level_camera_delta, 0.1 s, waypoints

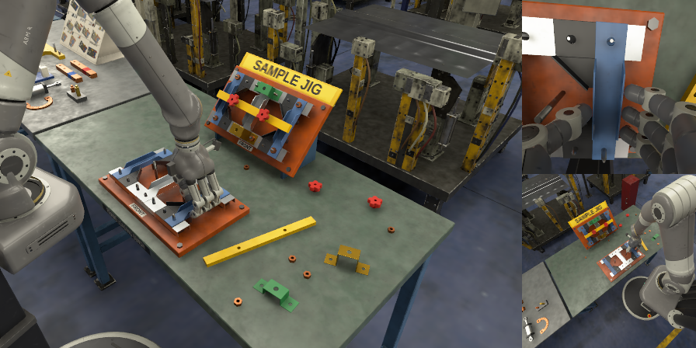R -168 734 851, 3 100 -2, 71 -4 -71, 38, tips 0 -34 176, 30 27 178, 0 27 178, -30 26 178. Base. Camera 812, 1 60 80, 100 -1 0

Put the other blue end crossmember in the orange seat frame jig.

R500500500500499501509t500498500i500505500m500507500r500506500 B500500500
